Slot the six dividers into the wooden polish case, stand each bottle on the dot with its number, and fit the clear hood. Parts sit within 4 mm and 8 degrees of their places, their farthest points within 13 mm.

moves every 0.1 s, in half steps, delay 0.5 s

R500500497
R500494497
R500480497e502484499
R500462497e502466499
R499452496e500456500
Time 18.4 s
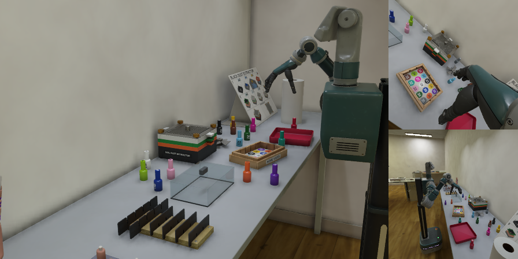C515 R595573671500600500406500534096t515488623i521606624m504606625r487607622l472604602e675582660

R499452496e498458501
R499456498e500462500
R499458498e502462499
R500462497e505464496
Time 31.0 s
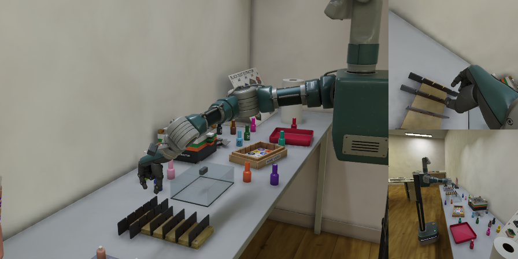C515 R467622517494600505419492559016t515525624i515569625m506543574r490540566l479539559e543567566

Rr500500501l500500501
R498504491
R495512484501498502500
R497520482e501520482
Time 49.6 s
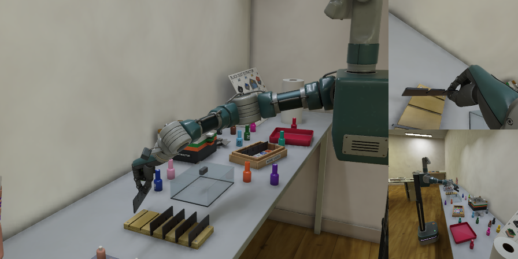C515 R461620525491599506418489557000t514540624i520552626m507543567r490540560l479540554e544569567

R575494581500504497500e567496577
R574492580499506498500e571494574
R573492583500506500500e575490569
R573494583502506499500
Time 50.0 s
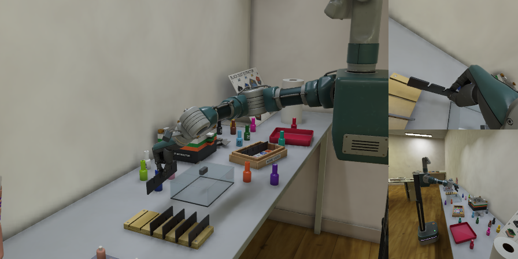C515 R477614545491599506420489560000t514540624i516552626m507544564r490541557l478541552e556567592

R572496581500506497500
R572496581499506498500
R572496581500506500500
R574498580502506499500e601482543
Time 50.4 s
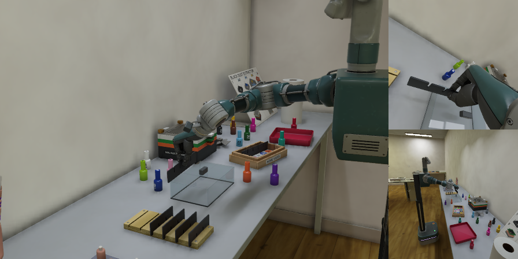C515 R493613563491599506423490562000t514539624i517552626m507544563r490542556l478542551e572565608

R572500581502506499500e604476537
R572498581500506500500
R573500583500506500500
R573500583500506500500
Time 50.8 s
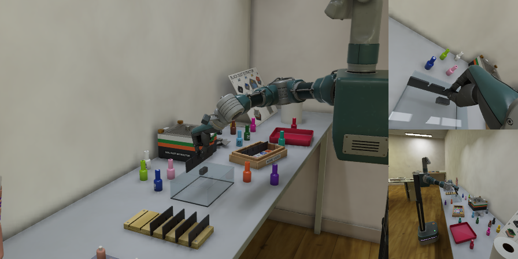C515 R508612581492600506425490566000t514539624i517552626m507544563r490542556l478542551e591564620

R572500581502506499500
R572500581502506499500
R572500581500506500500t505515495i502488496m500501499r500501500
R575500581500506500500
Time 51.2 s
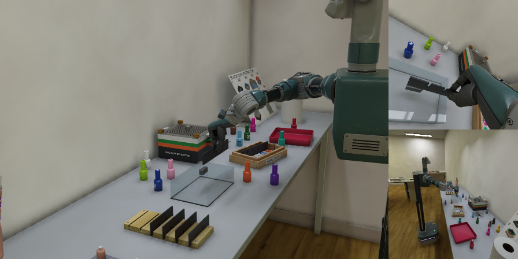C515 R521613597493600506428490569000t514539624i517552626m507544563r490542556l478542551e608560625

R575500581
R572502581500504500500
R572500581500506500500
R572500581500506500500e572478473
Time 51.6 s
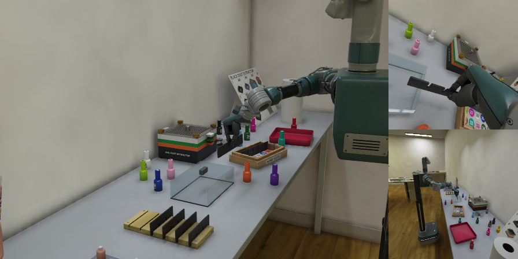C515 R538613617493600507431491572000t515539624i517552626m507545563r490542556l478542551e636554626

R573502583501504502500
R572506581501504502500
R570512575
R555528559
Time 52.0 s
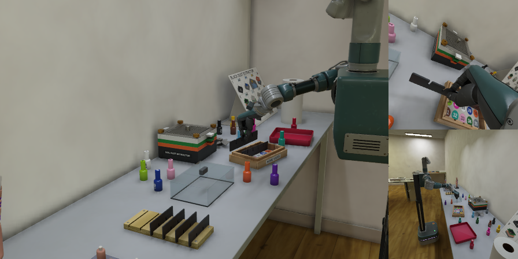C515 R554614635494600507434491574000t515539625i517552626m507545562r490543556l478542551e655548621

R539544541502502499500
R520546523
R509538508
R503522500
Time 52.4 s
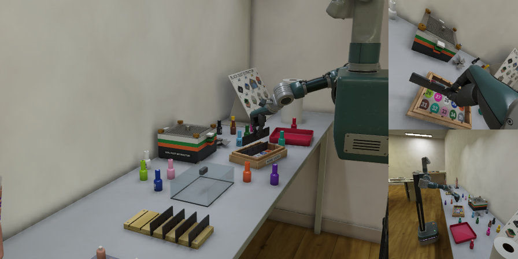C515 R567615651493600507436490576000t515539625i517552626m507545562r490543556l478542551e664544617

hold
hold
R500498497
hold
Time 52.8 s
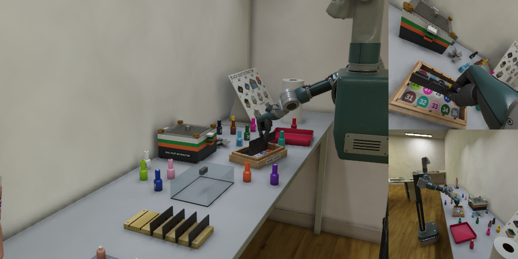C515 R574625659494600507436491576000t515539625i517552626m507545562r490543556l478542551e666543616

hold
hold
R498498497
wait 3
R502502496
R502508496500500497500
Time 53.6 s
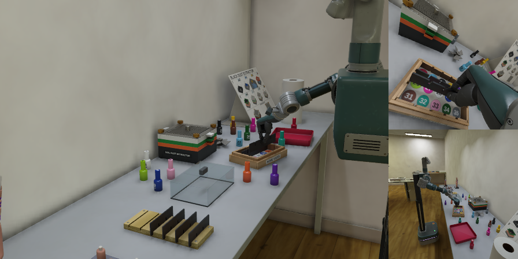C515 R574626659494600507436491577000t515539625i517552626m507545562r490543556l478542551e665543616

R502510496
R500510497500500497500
R502510496
R502510496
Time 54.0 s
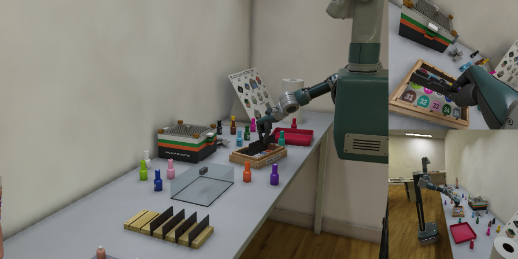C515 R574626659494600507436490577000t515539625i517552626m507545562r490543556l478542551e665544616

R499508496
R496506495
R499508496498500504500
R502510499495500506500
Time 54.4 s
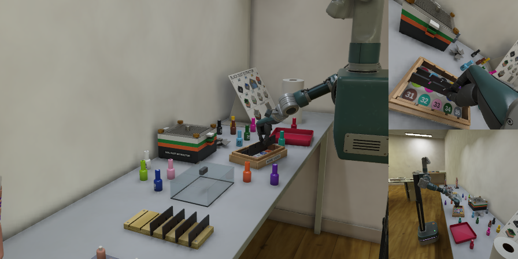C515 R574628659496600507436492576000t515539625i517552626m507545562r490543556l478542551e664544617

R503508498
hold
R500498497
hold
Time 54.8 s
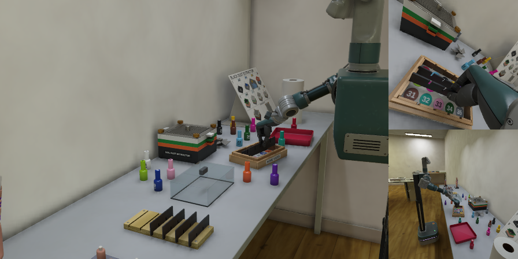C515 R574630659496600507436492577000t515539625i517552626m507545562r490543556l478542551e663544617

hold
R502504499
R502512499
R502516499
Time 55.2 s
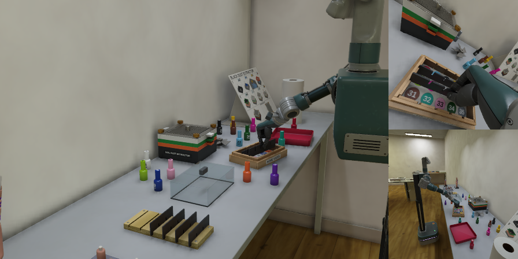C515 R574632659493600505436492577000t515539625i517552626m507545562r490543556l478542551e663544617

R500516497
R500516497
R500514497
R500510497
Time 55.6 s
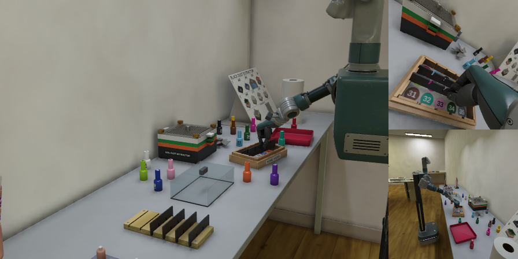C515 R574633659493600505436492577000t515539625i517552626m507545562r490543556l478542551e663545617

R500506497
hold
Rt502516494
hold
